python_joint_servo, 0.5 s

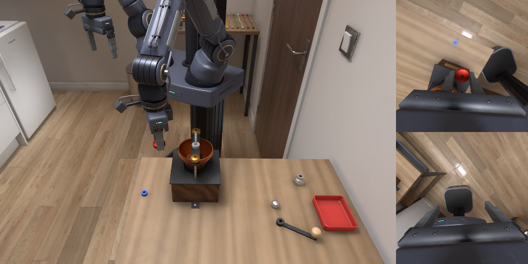R joints -4 17 33 106 -26 74 47, 368 -88 1129, 0 0 -100, 0 -100 0, 110. L joints -20 41 -44 90 9 53 125, 502 306 990, -1 1 -100, -57 -82 0, 34. Torso joints 584. Base. Camera 924 778 1500, -63 -49 -61, -61 79 0
right.servo_j([-0.064, 0.301, 0.568, 1.851, -0.461, 1.283, 0.817])
right.gripper.move(0.110)
left.servo_j([-0.355, 0.715, -0.776, 1.571, 0.160, 0.930, 2.183])
left.gripper.move(0.034)
torso.move(0.584)
base.move(0.000, 0.000, 0.000)

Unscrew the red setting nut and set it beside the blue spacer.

right.servo_j([-0.064, 0.299, 0.568, 1.853, -0.460, 1.283, 0.817])
left.servo_j([-0.168, 0.978, -0.527, 1.535, 0.132, 0.650, 1.742])
left.gripper.move(0.026)
